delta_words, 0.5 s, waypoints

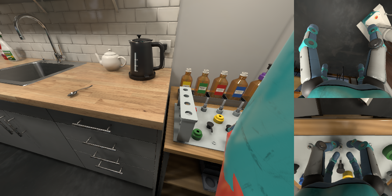R 361 373 248, -2 100 -1, -52 0 85, 28, tips 0 -20 123, 20 0 123, 0 21 123, -20 0 123. L -530 124 -26, 0 100 0, 68 0 73, 126, tips 0 73 123, 73 0 123, 0 -73 123, -73 0 123. Base. Head -47 33. Camera 414, 0 54 84, 100 0 0

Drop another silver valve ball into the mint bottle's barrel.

R right 7 down 11 away 3 tipright 1 close 5t500501500i499500500m500498500r501500500 L right 0 B500500500
